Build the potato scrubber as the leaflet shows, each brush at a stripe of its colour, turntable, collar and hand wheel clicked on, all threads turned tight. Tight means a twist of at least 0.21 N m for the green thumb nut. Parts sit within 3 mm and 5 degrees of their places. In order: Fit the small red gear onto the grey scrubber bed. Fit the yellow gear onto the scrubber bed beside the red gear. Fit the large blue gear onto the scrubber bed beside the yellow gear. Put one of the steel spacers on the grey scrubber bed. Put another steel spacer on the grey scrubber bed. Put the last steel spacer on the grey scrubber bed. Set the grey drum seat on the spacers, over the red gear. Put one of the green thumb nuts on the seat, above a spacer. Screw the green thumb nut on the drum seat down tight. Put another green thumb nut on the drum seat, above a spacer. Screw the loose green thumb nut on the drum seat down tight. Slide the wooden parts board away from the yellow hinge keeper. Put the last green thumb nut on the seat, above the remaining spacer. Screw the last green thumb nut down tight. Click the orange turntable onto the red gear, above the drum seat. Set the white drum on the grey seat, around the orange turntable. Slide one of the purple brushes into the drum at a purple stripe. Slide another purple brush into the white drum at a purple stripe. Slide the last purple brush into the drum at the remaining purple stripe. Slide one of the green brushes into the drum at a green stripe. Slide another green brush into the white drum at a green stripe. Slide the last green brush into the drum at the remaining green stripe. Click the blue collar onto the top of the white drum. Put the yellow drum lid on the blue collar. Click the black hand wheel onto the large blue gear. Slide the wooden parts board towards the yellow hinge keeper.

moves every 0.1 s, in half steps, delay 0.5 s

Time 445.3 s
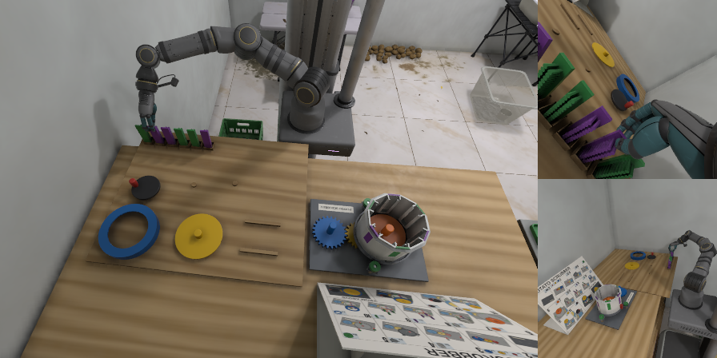C560 R403673403485598488491486401004t512531604i521547606m506547605e484632457

hold
hold
hold
hold
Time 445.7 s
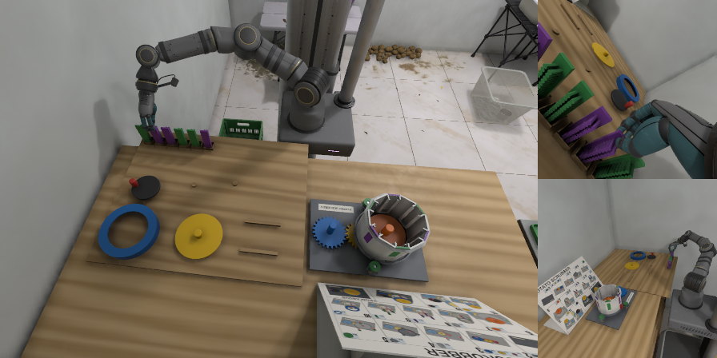C560 R403673403485598488491486401001t512532603i520546605m505546605e484632457

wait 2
R500474498
R502444500500500502500
R504402500496502504500
R510372502494502508500
R514352498490502512500t502509497i498495498m499495498
R518344494486500516500
R522342486484500518500e530450490
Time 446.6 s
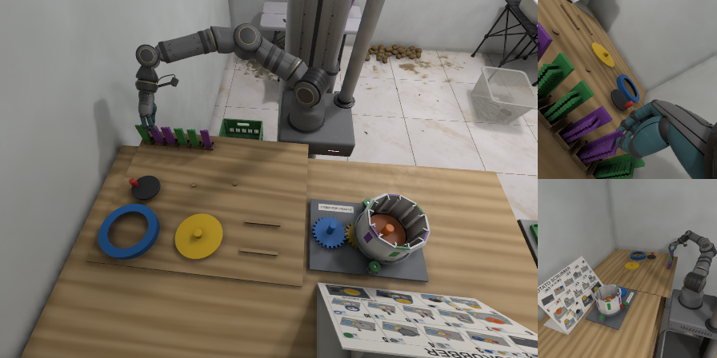C560 R403671403485598488491486401000t512533603i521545605m506546605e484631456

R526342482484500520500
R532344476484498520500t502511496i498494498
R538346472484498522500t502513495i498493498m500494497
R544350468484496522500t502515494i498492497m500493496
